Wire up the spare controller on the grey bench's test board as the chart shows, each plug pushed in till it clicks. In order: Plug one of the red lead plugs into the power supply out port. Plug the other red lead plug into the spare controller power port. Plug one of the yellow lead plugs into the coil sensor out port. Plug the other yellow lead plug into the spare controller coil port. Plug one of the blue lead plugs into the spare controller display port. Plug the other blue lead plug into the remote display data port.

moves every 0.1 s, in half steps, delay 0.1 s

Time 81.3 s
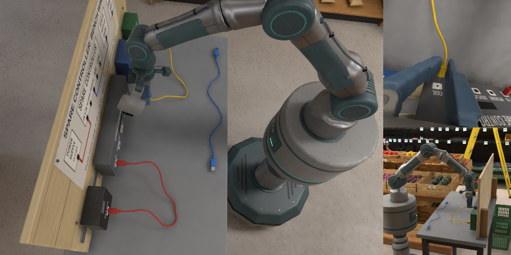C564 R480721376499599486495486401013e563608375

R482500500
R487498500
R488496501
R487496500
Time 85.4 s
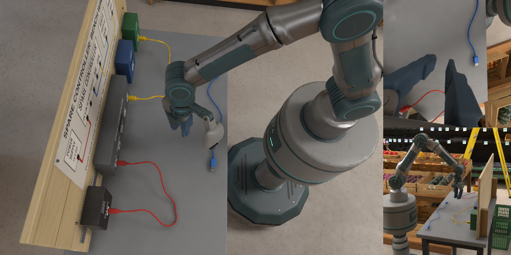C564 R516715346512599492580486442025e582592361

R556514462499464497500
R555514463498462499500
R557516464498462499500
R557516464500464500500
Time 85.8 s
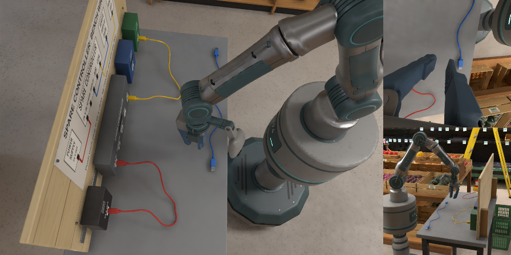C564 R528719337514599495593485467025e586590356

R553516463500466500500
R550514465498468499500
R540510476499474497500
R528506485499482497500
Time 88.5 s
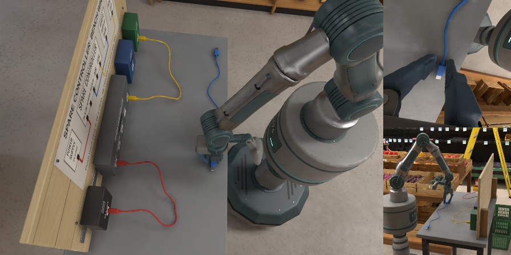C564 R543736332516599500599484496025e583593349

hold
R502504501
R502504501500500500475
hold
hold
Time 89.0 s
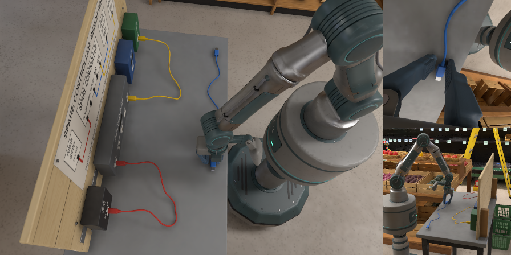C564 R543737332516599500599484496025e582593348

hold
hold
hold
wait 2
R502480501
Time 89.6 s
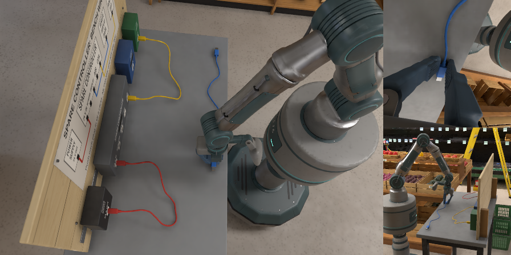C564 R543737332516599500599484496016e582593348

R498458504499504502500
R485444508500514500500
R469446511500524500500
R457458514498532499500
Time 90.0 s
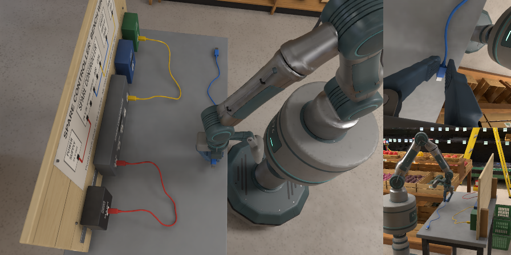C564 R540729333516599498598484489016e587590352

R452472513498536499500
R451480515500536500500
R451480515500536500500
R451480515500536500500
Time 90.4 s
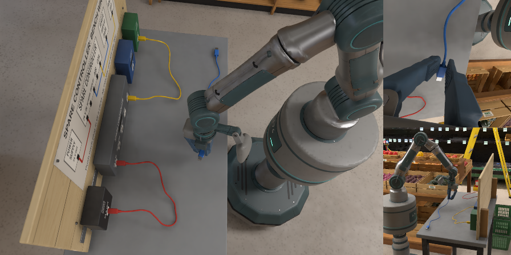C564 R530723336516599494592483463016e584591355

R451482515500536500500
R449484516499536502500
R449484516499536502500
R450486514500536500500
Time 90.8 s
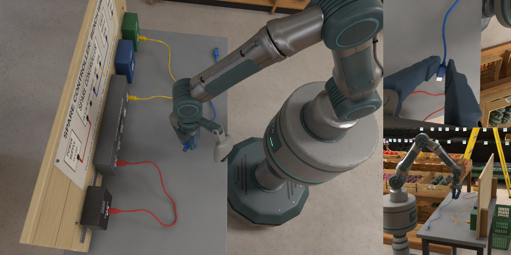C564 R518720339513598489578483439016e580593358

R450488514500536500500
R449490516499536502500
R449490516499536502500
R449492516500536500500
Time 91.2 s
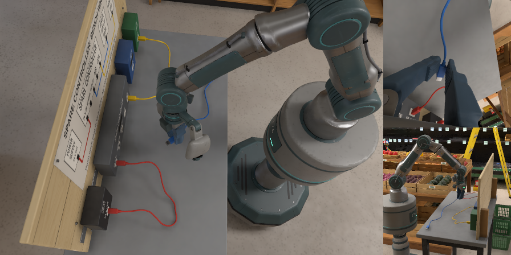C564 R507717342510598486558482420016e575597360

R447494515500536500500
R448498513499536502500
R449500512501538503500
R450502510501538503500
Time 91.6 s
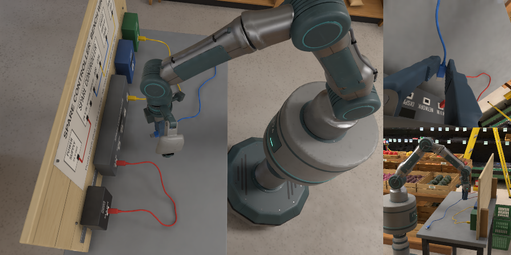C564 R496717345507598483537482409016e571600361

R449504507499536502500
R450508505499534502500
R454510505499532502500
R466508505499524502500
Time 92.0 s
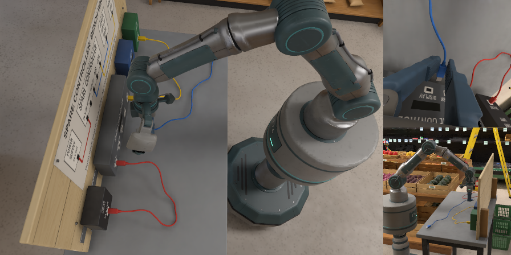C564 R483719346502598482507482402016e563607363

R478506504499516502500
R488502501499508502500
hold
hold
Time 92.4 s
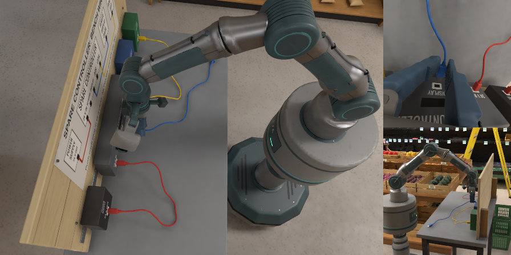C564 R478721347500598482497482402016e562609363

hold
hold
hold
hold
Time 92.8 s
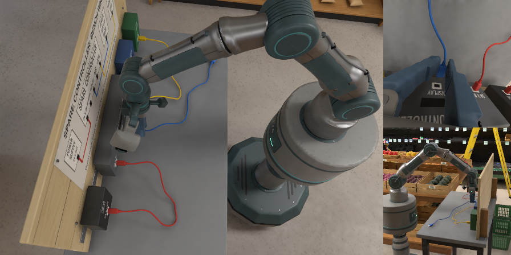C564 R478721347499598482497482402016e562609363

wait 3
R493496501500502500500
R484494501498504499500
R484496501
R487498502
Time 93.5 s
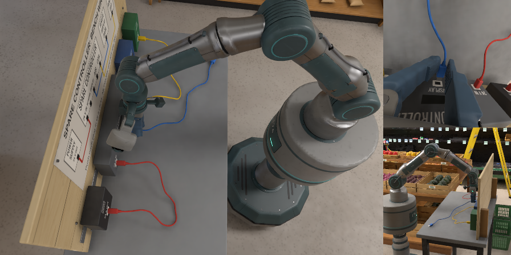C564 R476720347500598481495481402016e560610363

R490498502
R488496501
R486496502
R483496502
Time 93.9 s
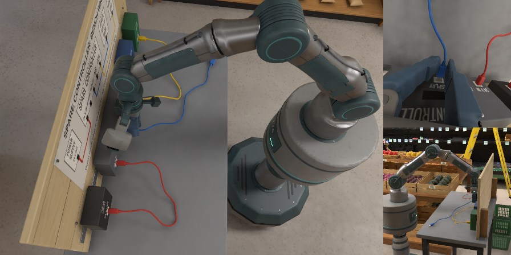C564 R473720347500598481495481402016e559613363

R483498502
R483498502
R483498502
hold
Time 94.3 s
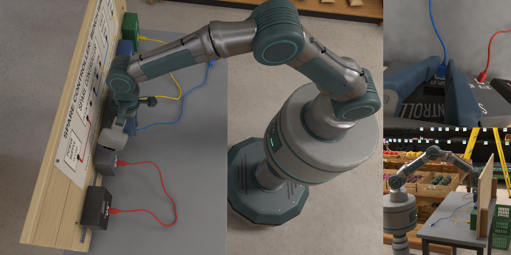C564 R471720347500598481495481402016e556616363

R496498503
R501498503
R504498502
R506498501
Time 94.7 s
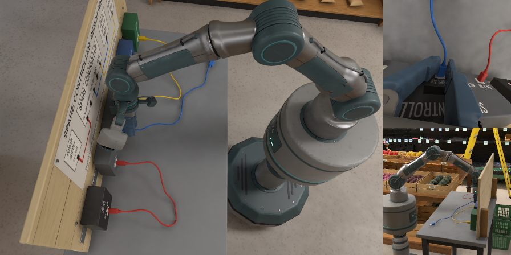C564 R471720347500598481495481402016e557615363

hold
R506496501
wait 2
R506496501500500500512
hold
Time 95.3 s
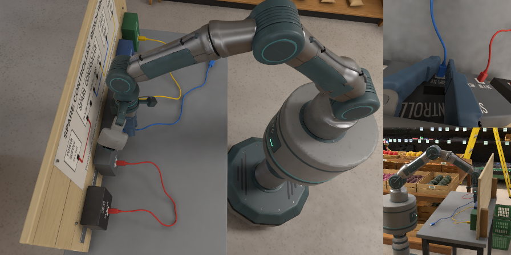C564 R471720347499598481495481402016e557614363

hold
R504498502
hold
hold
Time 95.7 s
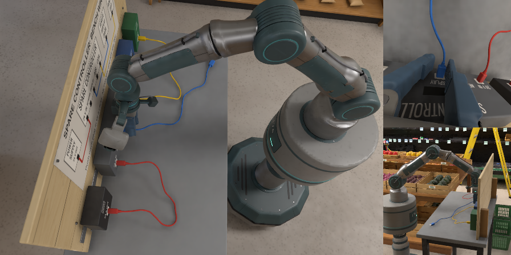C564 R471720347499598481495481402028e557614363

R503474504
R506454505500502500497
R526450516500514500500
R549464528500528500500
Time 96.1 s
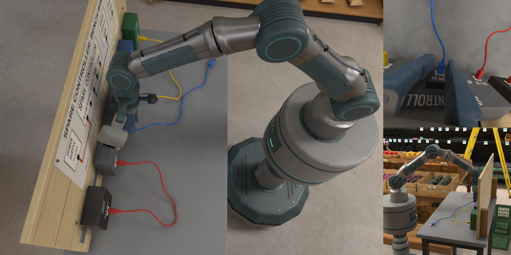C564 R471716347499598481495481402028e559612363

R557474539500534500500
R556484545500536500500
R550496551501536498500
R545502555501536498500
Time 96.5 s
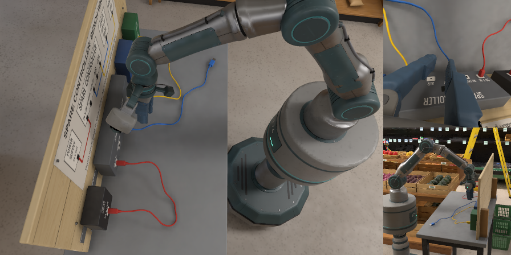C564 R484710356494598482468481407025e572599368

R544502559501536498500
R546502558503536499500
R546502558503536499500
R546502558500536500500
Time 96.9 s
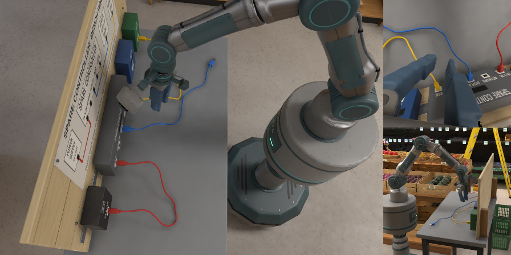C564 R493711369490598485443482420025e579593373

R545504560500536500500
R545504560503536499500
R545504557503534499500
R545504557501534498500
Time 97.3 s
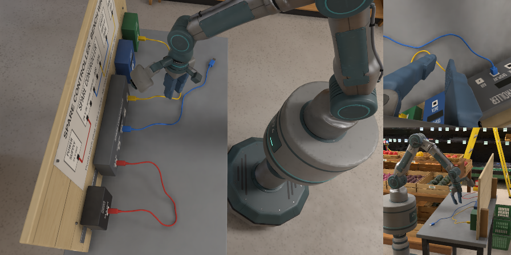C564 R501712381486598488426482436025e585590376

R545506557501536498500
R544508559503536499500
R546508558503536499500
R546508558501536498500
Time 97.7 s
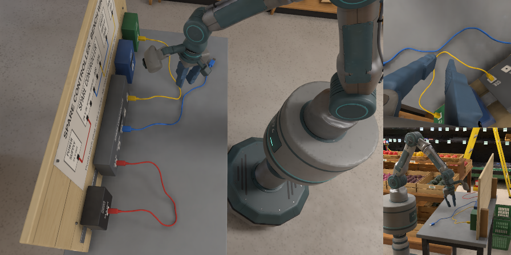C564 R512714395484598493410482461025e592587381

R545508557501536498500
R545510557501536498500
R545512557503536499500
R545512557503536499500
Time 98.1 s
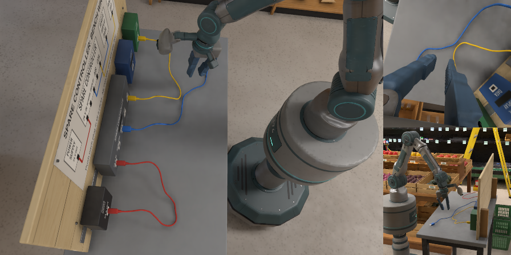C564 R521717408483599497402483488025e595586385

R545512555501536498500
R545512555501536498500
R545512555503536499500
R545512557503536499500
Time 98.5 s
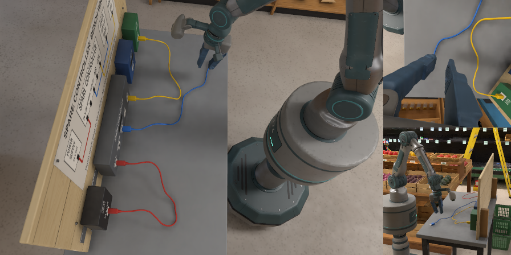C564 R531720421484599502403484515025e598586389

R544512554501534498500
R541510551501532498500
R531508539503526499500
R523504525503516499500
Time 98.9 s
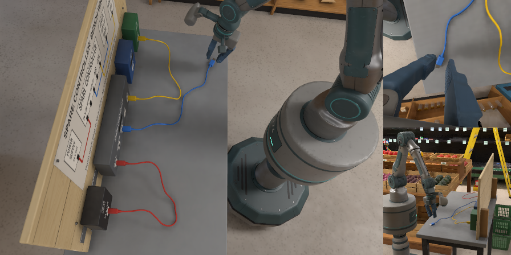C564 R540723433485599506410484539025e600586394

R512500511501508498500
hold
hold
hold
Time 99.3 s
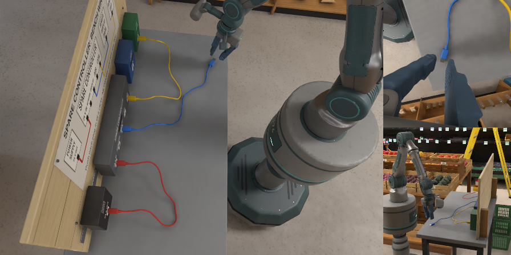C564 R542724436486599507412485544025e600587395

hold
hold
R503498495
hold
hold
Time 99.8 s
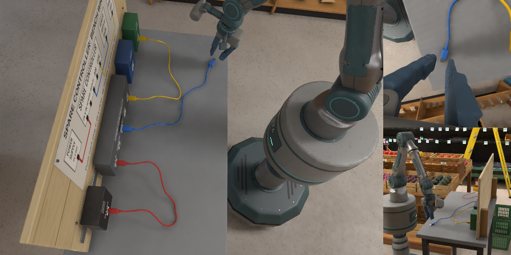C564 R542724435486599507412485544025e600586395

hold
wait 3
R494512490
R487528482
R483540480
